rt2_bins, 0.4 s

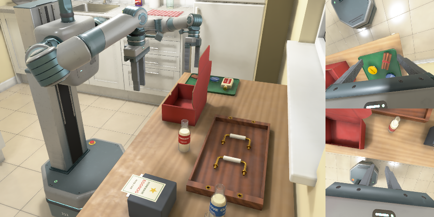R 528 -243 232, 0 0 -100, 0 -100 0, 40. L 581 373 79, 4 -26 -96, 17 95 -25, 128. Base. Camera 966 -1162 714, -30 81 -50, 94 34 -1

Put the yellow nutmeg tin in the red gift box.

0 128 128 128 128 128 128 175 157 96 140 146 121 112 0 128 128 128
